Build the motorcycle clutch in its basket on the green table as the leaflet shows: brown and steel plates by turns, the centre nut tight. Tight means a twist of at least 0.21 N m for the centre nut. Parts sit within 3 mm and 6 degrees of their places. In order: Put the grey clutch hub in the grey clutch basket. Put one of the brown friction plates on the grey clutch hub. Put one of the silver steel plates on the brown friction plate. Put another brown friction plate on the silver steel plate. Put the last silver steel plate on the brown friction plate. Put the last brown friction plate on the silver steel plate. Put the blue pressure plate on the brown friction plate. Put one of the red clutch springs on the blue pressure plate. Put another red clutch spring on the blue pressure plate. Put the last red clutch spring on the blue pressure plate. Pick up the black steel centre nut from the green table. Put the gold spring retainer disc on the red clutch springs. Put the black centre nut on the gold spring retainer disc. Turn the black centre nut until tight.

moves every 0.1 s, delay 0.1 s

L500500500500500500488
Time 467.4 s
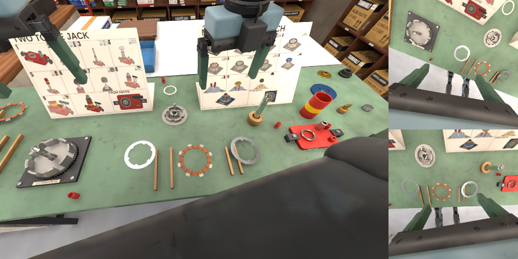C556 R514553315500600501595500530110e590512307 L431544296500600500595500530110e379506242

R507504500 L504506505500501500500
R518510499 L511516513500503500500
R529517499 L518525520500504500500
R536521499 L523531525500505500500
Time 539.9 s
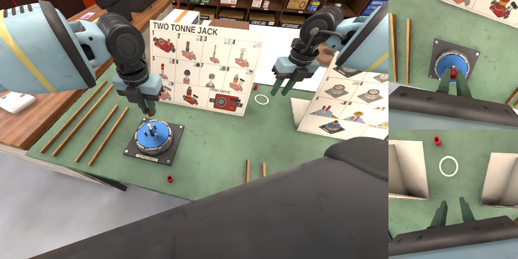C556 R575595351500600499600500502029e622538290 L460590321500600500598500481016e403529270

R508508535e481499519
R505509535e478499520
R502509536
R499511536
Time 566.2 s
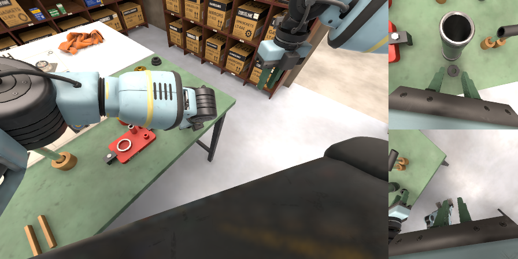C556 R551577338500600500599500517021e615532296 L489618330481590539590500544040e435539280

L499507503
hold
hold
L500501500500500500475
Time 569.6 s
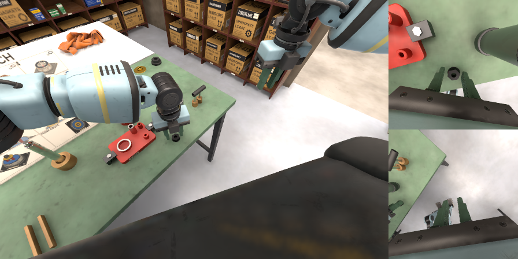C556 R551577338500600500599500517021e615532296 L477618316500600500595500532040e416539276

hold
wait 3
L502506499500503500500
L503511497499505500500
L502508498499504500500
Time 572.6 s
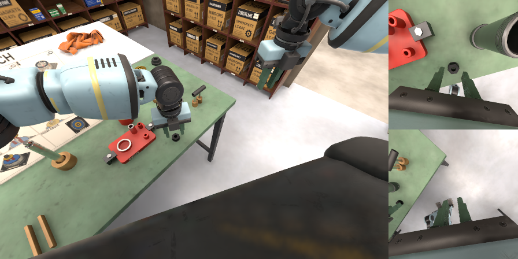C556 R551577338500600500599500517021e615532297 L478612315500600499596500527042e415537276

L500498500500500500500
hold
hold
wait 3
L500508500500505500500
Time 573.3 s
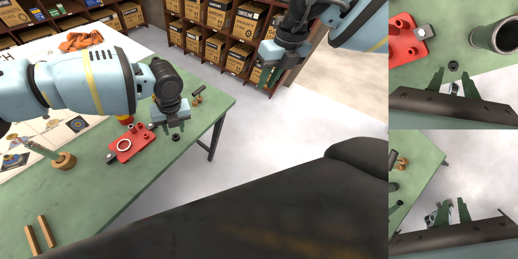C556 R551576338500600500599500517021e615532296 L478609315500600500596500527042e415535276

L500516500500509500500
L500518500500509500500
L500516500500507500500
L500515500501504500500
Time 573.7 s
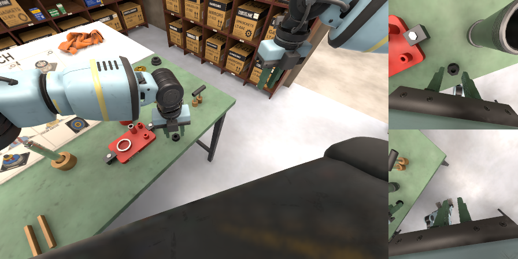C556 R551576338500600500599500517021e615532296 L478615315500600500599500516042e416538276

L500514499
L500508499
hold
hold
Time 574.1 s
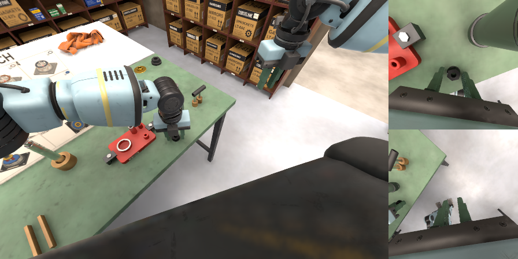C556 R551576338500600500599500517021e615532296 L478620315500600500599500514042e416541276

L500500500500500500473
hold
hold
hold
hold
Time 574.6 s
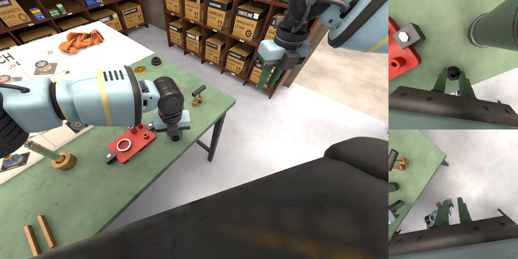C556 R551576338500600500599500517021e615532296 L478620315500600500599500514026e416541276

hold
L500485500
L499469500e496479498
L494461496
L486462489
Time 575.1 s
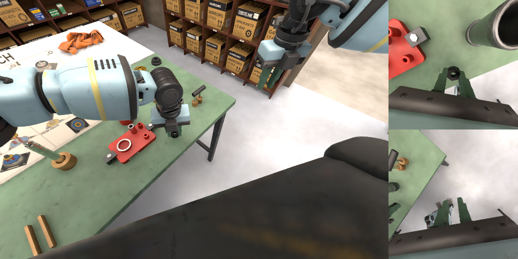C556 R551577338500600500599500517021e615532296 L477611315500600501599500514026e415537276

L475469481
L465478475
Re499500500 L459484471499500500500e458486476
L457488469e458488472
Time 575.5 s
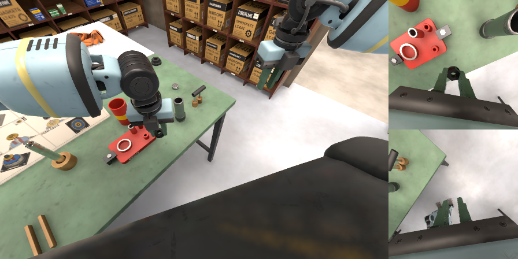C556 R551577338500600500599500517021e615532296 L465599306500600501599500514026e402529270

L458491469e459491469
L458492469e459493465
L457494468e461496462
L457495468e463499459
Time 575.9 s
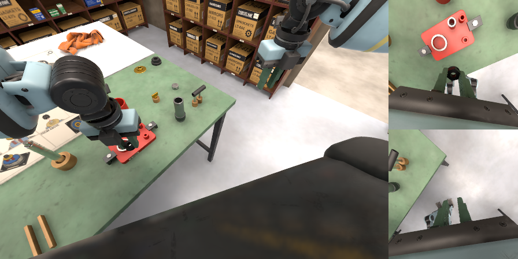C556 R551576338500600500599500517021e615532296 L447595292500600501599500514026e384524256

L457495469e466500456
L457496469e468502452
L458496469
L460497471
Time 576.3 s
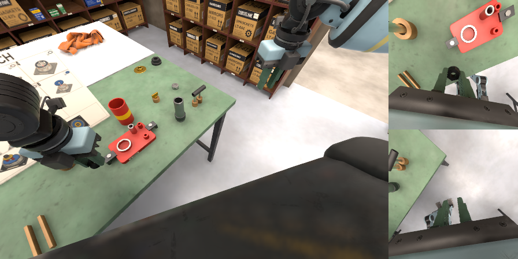C556 R551576338500600500599500517021e615532296 L428593278500600501599500514026e368524236

L468498477
L477499483499500500500
L488500491
hold
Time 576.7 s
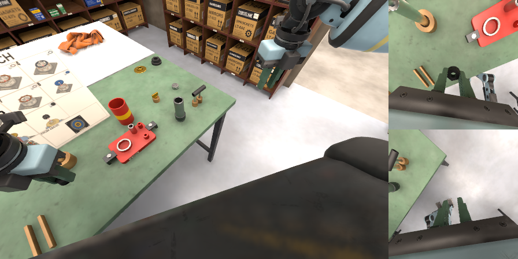C556 R551576338500600500599500517021e615532296 L416592269500600500599499514026e360528217

hold
hold
B501500501
B505500508
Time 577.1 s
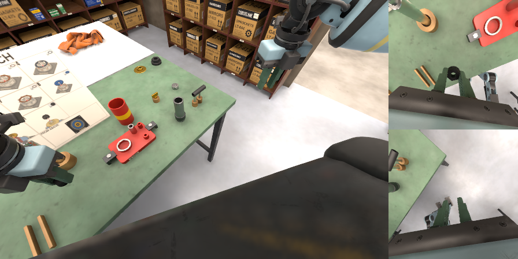C556 R551576338500600500599500517021e615532296 L415592269500600500599500513026e360528216

B514501520
B525503535
B535504548
B543505558
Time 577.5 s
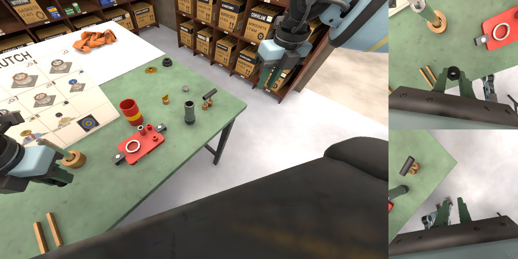C556 R551576338500600501598500517021e617532293 L415592269500600500599500514026e360528217

B548505565
B550506570
B550507572
B550507570
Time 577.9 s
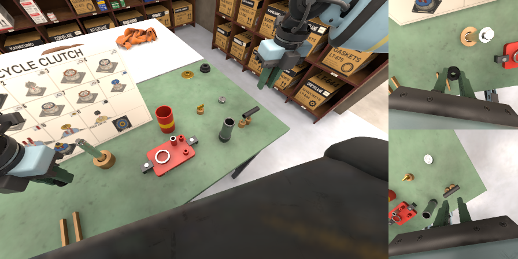C557 R551576338500600500598500517021e618532290 L415592269500600500599500514026e361528217

B546506565
B541505557
B533503547
B524502535
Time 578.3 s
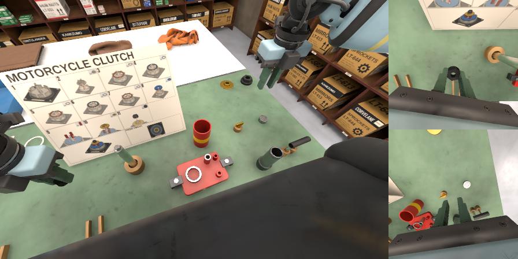C557 R551576338500600500599500517021e617532292 L415592269500600500599500513026e361528216

B514501521
hold
hold
R501508511500502500523 B500500500
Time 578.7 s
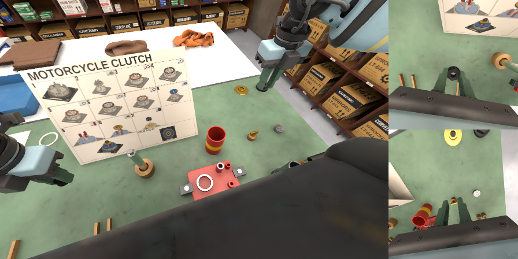C557 R551576338500600500599500517021e615532296 L415592269500600500599500513026e360528216

R501519525500504500500
R500527536500505500500
R501528541500506500500
R502529542500507500500
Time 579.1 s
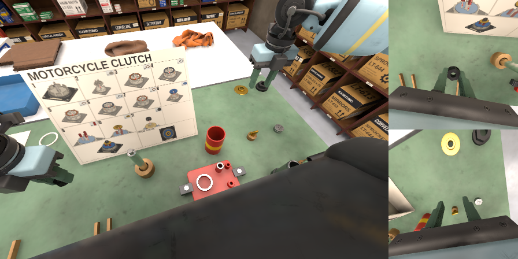C557 R551585350500600500599500511044e611534299 L415592269500600500599500513026e360528216

R502530543501507500500
R501531543501507500500
R501531542501507500500e471510516
R502531541501506500500e467510516
